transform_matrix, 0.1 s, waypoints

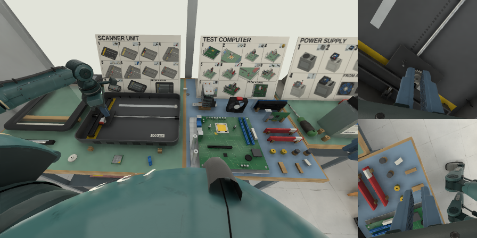R 358 -378 182, 0 0 -100, -100 -6 0, 13. L 424 441 48, 0 -1 -100, -80 -60 0, 11. Base. Head 14 50. Camera 104 18 495, 62 15 -77, 24 -97 0
right matrix: 0.064 -0.998 -0.001 0.358 -0.998 -0.064 -0.005 -0.378 0.005 0.001 -1.000 0.182; gripper: 0.013
left matrix: 0.601 -0.800 0.004 0.424 -0.800 -0.601 -0.006 0.441 0.007 0.000 -1.000 0.048; gripper: 0.011
base: 0.000 0.000 0.000
head: 0.243 0.874

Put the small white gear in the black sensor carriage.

right matrix: 0.061 -0.998 -0.004 0.358 -0.998 -0.061 -0.007 -0.377 0.007 0.004 -1.000 0.182
left matrix: 0.599 -0.800 0.004 0.425 -0.800 -0.599 -0.006 0.440 0.007 0.000 -1.000 0.044; gripper: 0.000
base: 0.000 -0.001 0.000
head: 0.242 0.871
